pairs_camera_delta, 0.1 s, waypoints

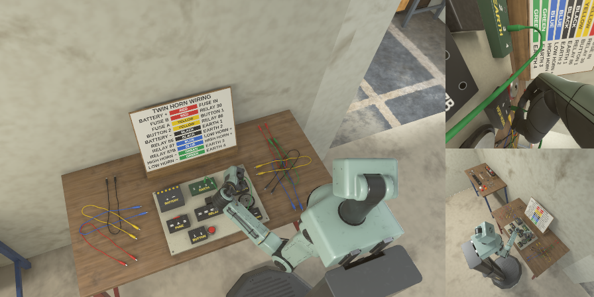R 100 148 1721, 69 12 71, -36 -80 49, 0, tips 23 43 129, 25 65 131, 8 54 76, -14 52 67. Base. Camera 1574, 3 -56 -83

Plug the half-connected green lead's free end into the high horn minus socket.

position x=-5 y=+2 z=+0 rotation rx=+1.0 ry=+2.2 rz=-1.4 grip=+1 thumb thumb_x=+2 thumb_y=+9 thumb_z=-4 index index_x=+2 index_y=-10 index_z=-6 middle middle_x=+0 middle_y=+0 middle_z=+0 ring ring_x=+0 ring_y=+0 ring_z=+1 | base forward=+0 left=+0 turn_left=+0.1
